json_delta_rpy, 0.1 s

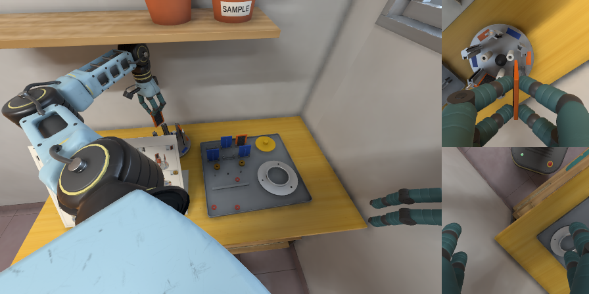R 402 -98 1161, 0 0 -100, -29 96 0, 112, tips 19 -66 131, 19 66 131, -19 66 131, -19 -66 131. L 270 667 1021, 0 -1 -100, -30 95 -1, 0, tips 19 9 130, 19 -8 130, -19 -8 130, -19 9 130. Base. Head 49 50. Camera 102 61 1467, 42 49 -77, 76 -65 0

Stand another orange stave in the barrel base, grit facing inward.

{}
